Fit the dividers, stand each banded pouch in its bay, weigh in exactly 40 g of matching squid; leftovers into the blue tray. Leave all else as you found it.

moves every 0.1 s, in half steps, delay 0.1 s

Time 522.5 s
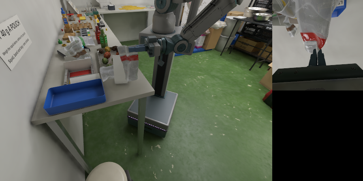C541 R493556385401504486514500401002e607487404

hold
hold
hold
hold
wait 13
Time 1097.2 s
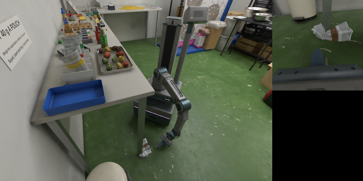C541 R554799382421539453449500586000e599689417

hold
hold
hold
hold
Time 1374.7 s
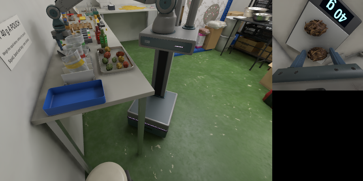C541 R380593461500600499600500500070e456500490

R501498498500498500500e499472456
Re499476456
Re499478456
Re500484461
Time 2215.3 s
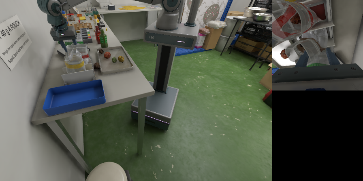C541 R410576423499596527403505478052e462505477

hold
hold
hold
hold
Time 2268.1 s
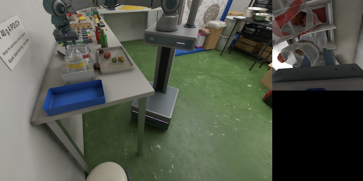C541 R411579423497598518403502475033e460517486

hold
hold
hold
hold
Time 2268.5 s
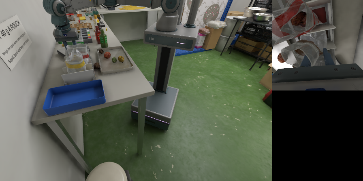C541 R411579423497598518403502475033e460517486

hold
hold
hold
hold
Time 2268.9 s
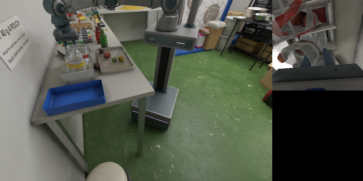C541 R411579423497598518403502475033e460517486

hold
hold
hold
hold
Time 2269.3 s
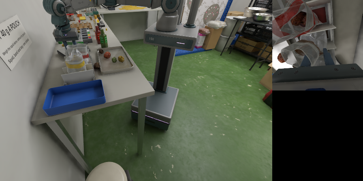C541 R411579423497598518403502475033e460517486

hold
hold
hold
hold
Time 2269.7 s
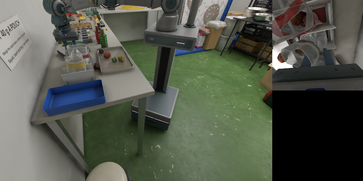C541 R411579423497598518403502475033e460517486

hold
hold
hold
hold
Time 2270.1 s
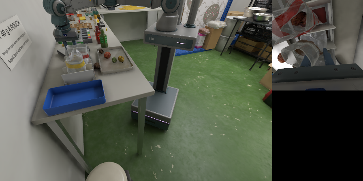C541 R411579423497598518403502475033e460517486

hold
hold
hold
hold
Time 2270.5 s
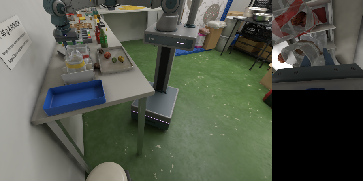C541 R411579423497598518403502475033e460517486

hold
hold
hold
hold
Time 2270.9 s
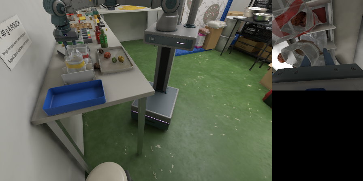C541 R411579423497598518403502475033e460517486

hold
hold
hold
hold
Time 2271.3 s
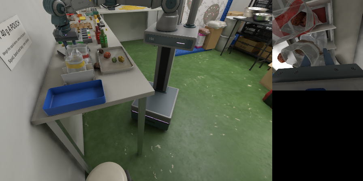C541 R411579423497598518403502475033e460517486

hold
hold
hold
hold
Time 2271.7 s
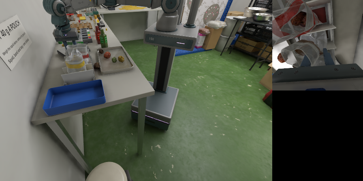C541 R411579423497598518403502475033e460517486

hold
hold
hold
hold
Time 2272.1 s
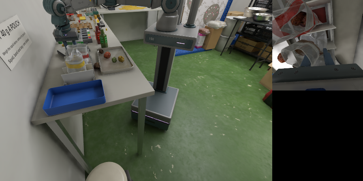C541 R411579423497598518403502475033e460517486

hold
hold
hold
hold
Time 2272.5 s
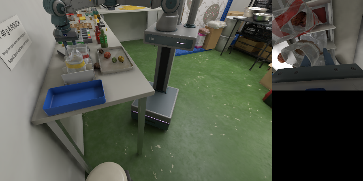C541 R411579423497598518403502475033e460517486

hold
hold
hold
hold
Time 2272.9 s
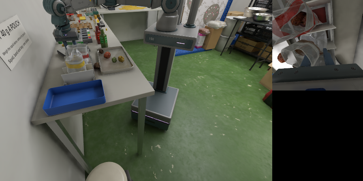C541 R411579423497598518403502475033e460517486

hold
hold
hold
hold
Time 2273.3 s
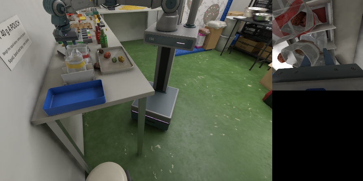C541 R411579423497598518403502475033e460517486

hold
hold
hold
hold
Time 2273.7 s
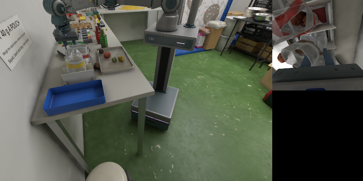C541 R411579423497598518403502475033e460517486

hold
hold
hold
hold
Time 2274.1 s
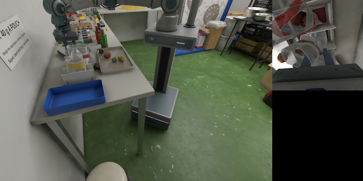C541 R411579423497598518403502475033e460517486

hold
hold
hold
hold
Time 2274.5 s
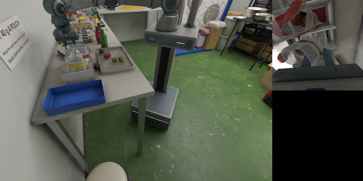C541 R411579423497598518403502475033e460517486

hold
hold
hold
hold
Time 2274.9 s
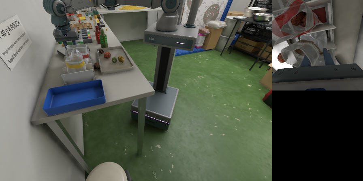C541 R411579423497598518403502475033e460517486

hold
hold
R497506499498500501508
R495512498495500502510
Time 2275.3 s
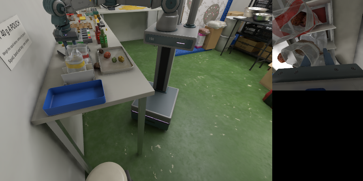C541 R411579423497598518403502475033e460517486

R497518499493500503500
R501516502495500502500
R501512502496500502500
hold
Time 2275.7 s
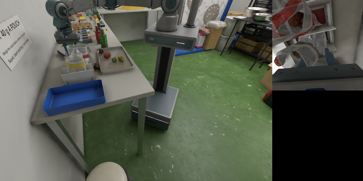C541 R410582423496599514403499475043e460518489

hold
hold
hold
hold
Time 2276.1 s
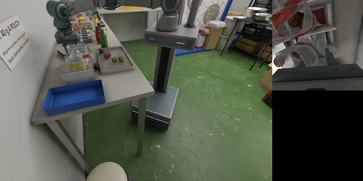C541 R410583423496599513403499475043e460519489

hold
hold
hold
hold
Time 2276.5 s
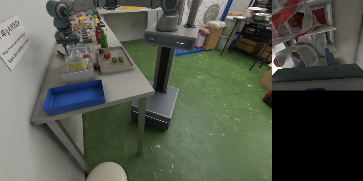C541 R410583423496599513403499475043e460519489

hold
hold
hold
hold
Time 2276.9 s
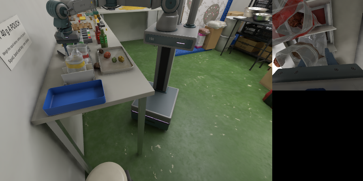C541 R410583423496599513403499475043e460519489

hold
hold
hold
hold
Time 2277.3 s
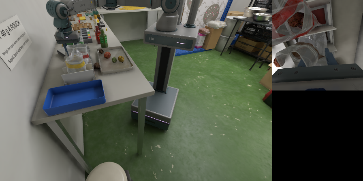C541 R410583423496599513403499475043e460519489

hold
hold
hold
hold
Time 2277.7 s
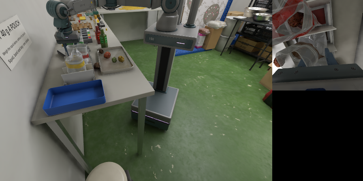C541 R410583423496599513403499475043e460519489

hold
hold
hold
hold
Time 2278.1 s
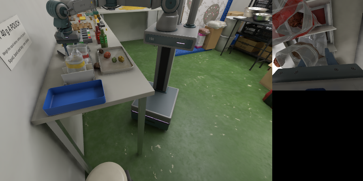C541 R410583423496599513403499475043e460519489

hold
hold
hold
hold
